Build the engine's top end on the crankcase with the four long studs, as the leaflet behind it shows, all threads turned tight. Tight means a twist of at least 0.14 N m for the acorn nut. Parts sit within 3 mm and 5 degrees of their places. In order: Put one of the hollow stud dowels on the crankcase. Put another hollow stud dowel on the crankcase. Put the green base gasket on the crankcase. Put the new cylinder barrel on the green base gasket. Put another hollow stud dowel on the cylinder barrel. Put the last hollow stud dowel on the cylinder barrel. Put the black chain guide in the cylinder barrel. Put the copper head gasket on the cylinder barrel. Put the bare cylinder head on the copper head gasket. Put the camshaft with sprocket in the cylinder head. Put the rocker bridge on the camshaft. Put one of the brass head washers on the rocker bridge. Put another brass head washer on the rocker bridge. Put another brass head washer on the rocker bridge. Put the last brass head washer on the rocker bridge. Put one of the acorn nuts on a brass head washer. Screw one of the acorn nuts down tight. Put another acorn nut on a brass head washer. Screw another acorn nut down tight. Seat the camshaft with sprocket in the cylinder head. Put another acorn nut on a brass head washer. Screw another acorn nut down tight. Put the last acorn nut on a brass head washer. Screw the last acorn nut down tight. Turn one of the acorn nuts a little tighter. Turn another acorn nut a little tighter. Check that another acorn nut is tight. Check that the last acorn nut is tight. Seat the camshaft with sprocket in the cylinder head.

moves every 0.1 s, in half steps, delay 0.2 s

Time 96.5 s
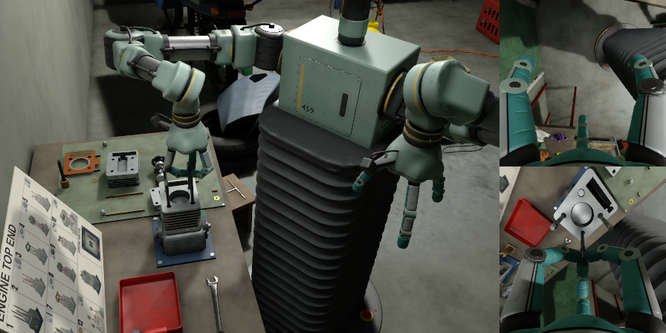C540 R470682463501600501588499547006t500490632i510506632m491505632e428631519 L570647404500600500422500563142t500582647i571459647m429459647e636610395

R501504503500490500500
R501504503500480500500
R499504502500470500500
R499506502500462500500
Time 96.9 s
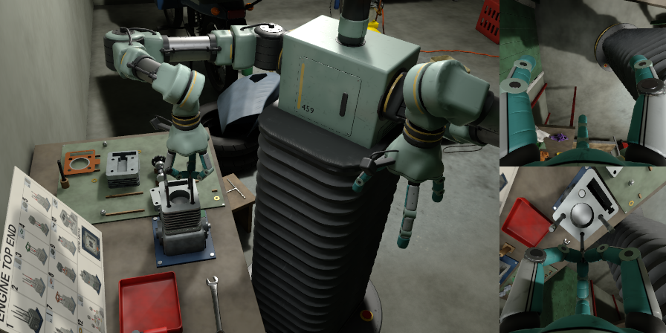C540 R470683463501600501587499550006t500490632i510506632m491505632e428632519 L570647404500600500422500563142t500582647i571459647m429459647e636610395

R499510502500458500500
R499512502500456500500
R499512502500454500500
R501496503500514500500
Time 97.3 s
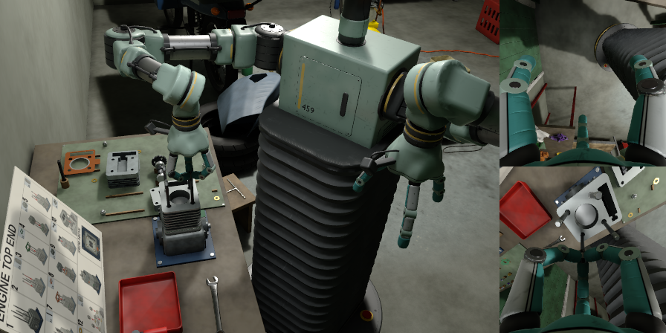C540 R470684463501600501573499568006t500490631i511505632m491506632e428631519 L570647404500600500422500563142t500582647i571459647m429459647e636610395

hold
hold
Ri482491485m516489486
R501496503
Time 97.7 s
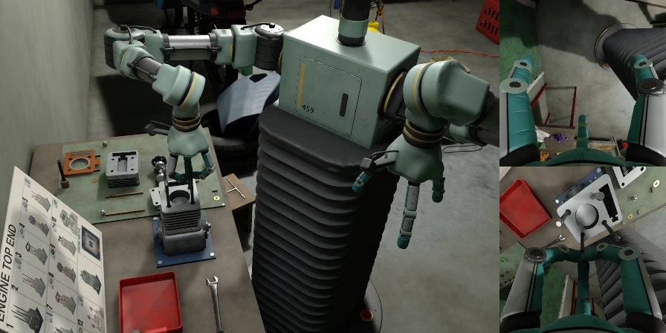C540 R470684463501600501574499567006t500490632i511504632m492506632e428631519 L570647404500600500422500563142t500582647i571459647m429459647e636610395

hold
R501498503500492500500
R503500502500476500500
R505502503500464500500
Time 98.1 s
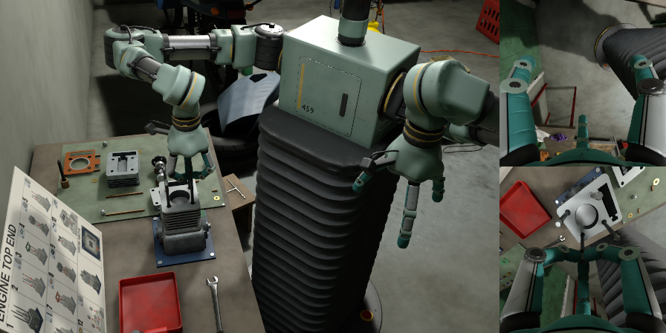C540 R470684463501600501575499567006t500489632i511504632m492506632e428631519 L570647404500600500422500563142t500582647i571459647m429459647e636610395

R505504503498458499500
R502504504500456500500
R500506504500456500500i481492485m516488486
R502506504500456500500
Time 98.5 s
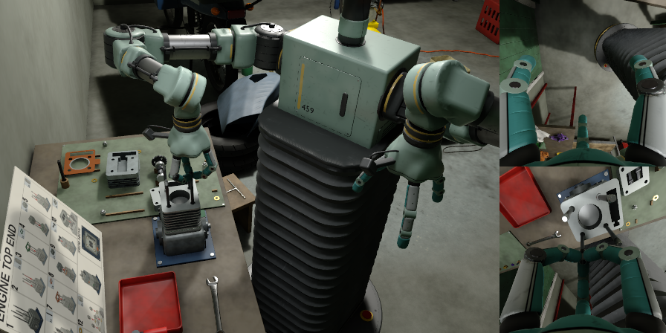C540 R471684463501600501558499581006t500489632i511504632m492506632e428630519 L570647404500600500422500563142t500582647i571459647m429459647e636610395

R502506504500456500500
R502506504500456500500
R501506503500456500500
R502506504500456500500
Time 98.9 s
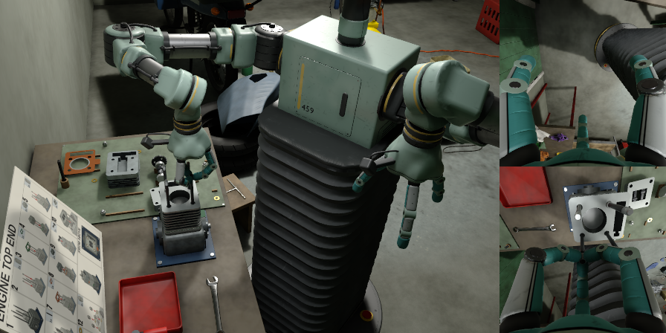C540 R471686463500600501534499594005t500489632i510505631m491505632e429629519 L570647404500600500422500563142t500582647i571459647m429459647e636610395

R502506504500456500500
R502504504498464499500
hold
hold
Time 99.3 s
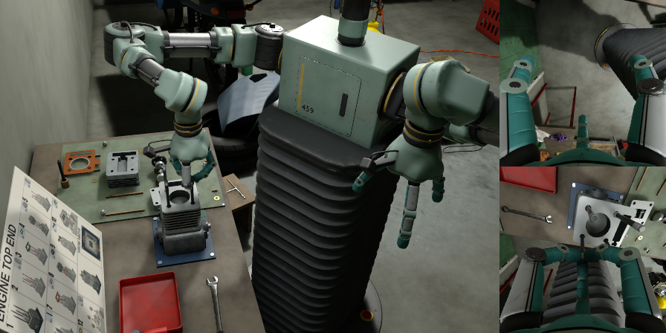C540 R471687463500600502506498600005t500489632i510505632m491505632e429628519 L570647404500600500422500563142t500582647i571459647m429459647e636610395

hold
R501510503500500500500
R501526503
R500548504
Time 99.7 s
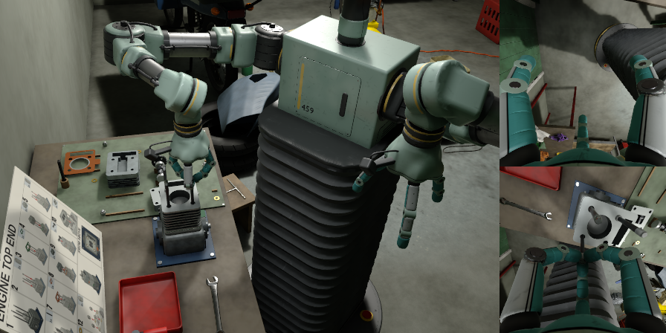C540 R471688463500600501500499600005t500489632i510505632m491505632e429628519 L570647404500600500422500563142t500582647i571459647m429459647e636610395

R500562504
R500568504t500513489i482492486m517489484
R500562504
R501542503
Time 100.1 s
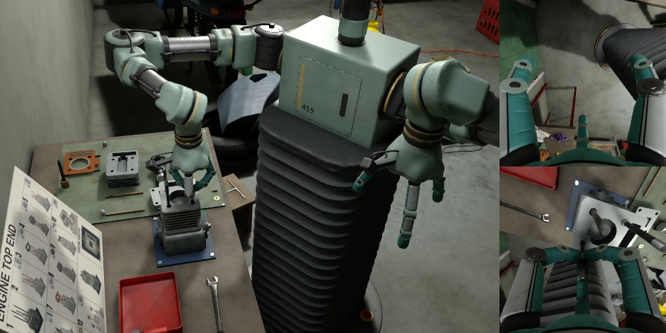C540 R471697463500600501500499600005t500489632i510505631m491505632e428632519 L570647404500600500422500563142t500582647i571459647m429459647e636610395

R501522503
R501512503
R501508503
R501506503
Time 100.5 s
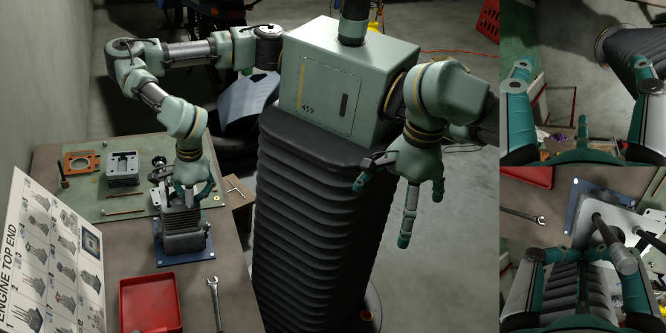C540 R471704463500600501500499600005t500489632i510505632m491505632e428638518 L570647404500600500422500563142t500582647i571459647m429459647e636610395

R500504504
Rt500514490m517489484
Ri483490484m519490483
hold
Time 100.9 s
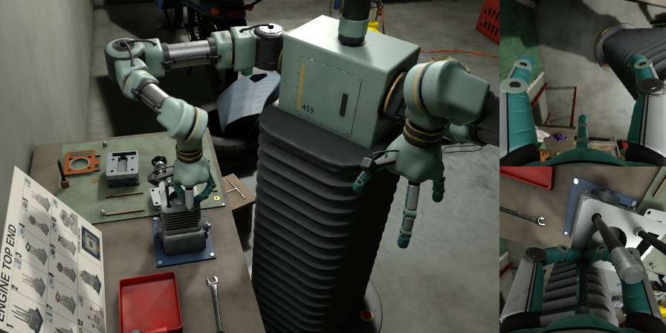C540 R471705463500600501500499600005t500489632i509505632m491504632e428639518 L570647404500600500422500563142t500582647i571459647m429459647e636610395

hold
R501502505
R501496505502500501500
hold
R501498505
R500500507
hold
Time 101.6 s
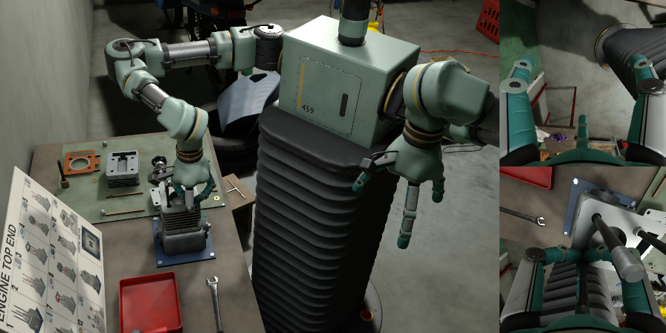C540 R471705463500600502500498600005t500489632i509505632m491504632e428638518 L570647403500600500422500563142t500582647i571459647m429459647e636610395

R499502506
R498502503
hold
R499502502
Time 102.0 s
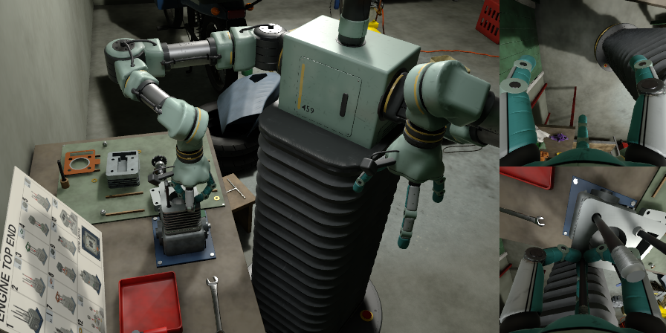C540 R471705463500600502500498600005t500489632i509505632m491504632e428638518 L570647404500600500422500563142t500582647i571459647m429459647e636610395

R501502503
hold
R502502504
R501502505
hold
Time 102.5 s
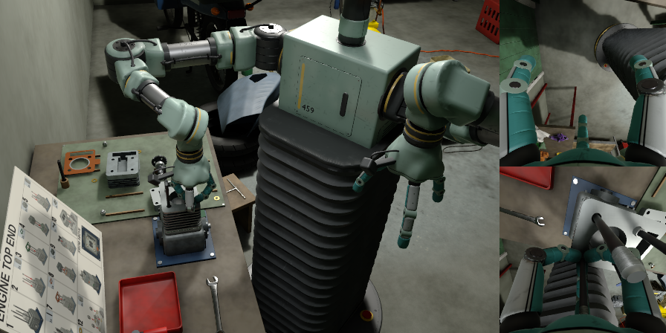C540 R471705463500600502500498600005t500489632i509505632m491504632e428638518 L570647404500600500422500563142t500582647i571459647m429459647e636610395

R501500505
R500500504
hold
R500502504
hold
Ri483489485m519491484
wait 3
R501504505
hold
R502508508
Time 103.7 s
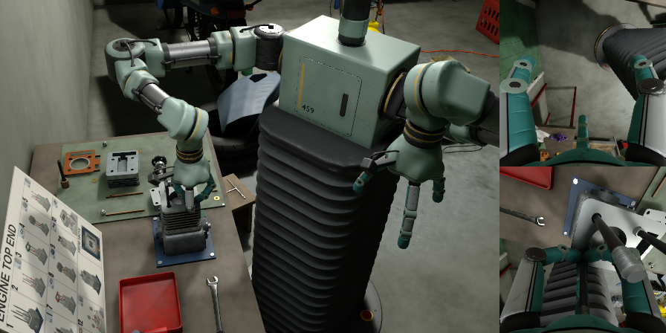C540 R471705463500600502500498600005t500489632i509505632m491504632e428638518 L570647404500600500422500563142t500582647i571459647m429459647e636610395

R500508507i482490484m518490483
R497508505m518489483
R497512505m518489484
R496518502m516490487
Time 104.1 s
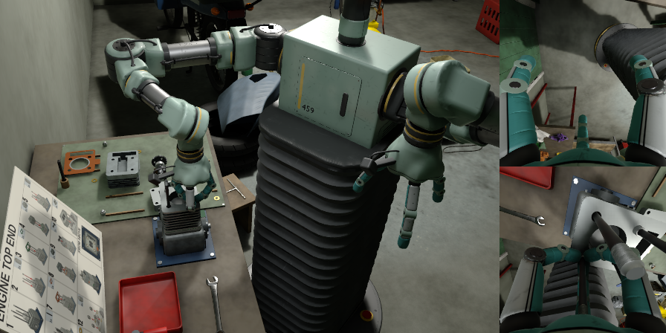C540 R471705463500600501500499600006t500489632i510505632m492506632e428638518 L570647404500600500422500563142t500582647i571459647m429459647e636610395

R496514502
R497512501
R499512502i483489487
R501510503
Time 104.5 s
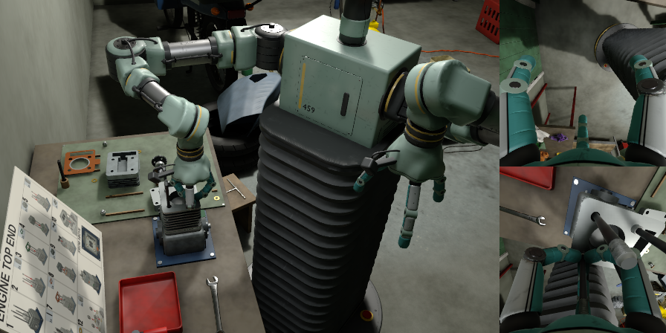C540 R471704463500600501500499600004t500489631i508506630m493505630e428638518 L570647404500600500422500563142t500582647i571459647m429459647e636610395

hold
R501510505m516489486
R500512507
R499510506i483489486
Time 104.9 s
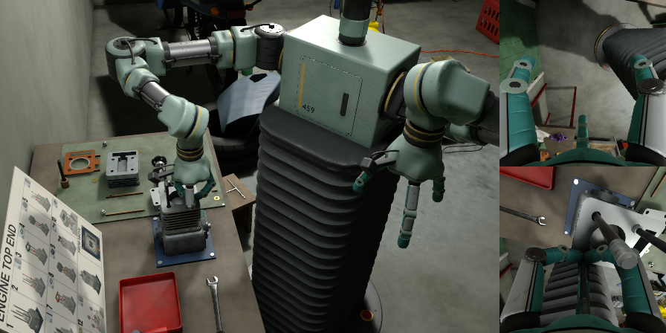C540 R471704463500600501501499600003t500490631i508506631m494506631e428638518 L570647404500600500422500563142t500582647i571459647m429459647e636610395

Rt500513492
R498508503
hold
hold
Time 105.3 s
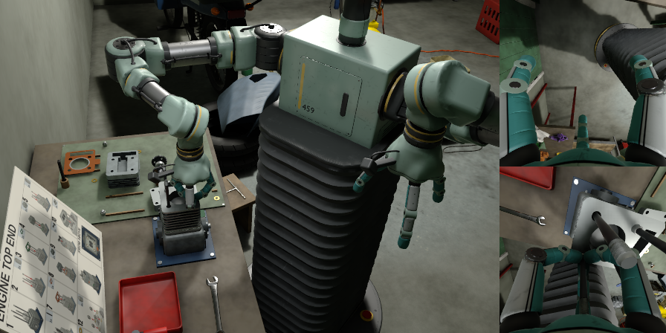C540 R471704463500600501500499600003t500491631i508506631m493505631e428638518 L570647404500600500422500563142t500582647i571459647m429459647e636610395

hold
R499508506
R500506507
R500510507
R500514507
R498516508
R496518507
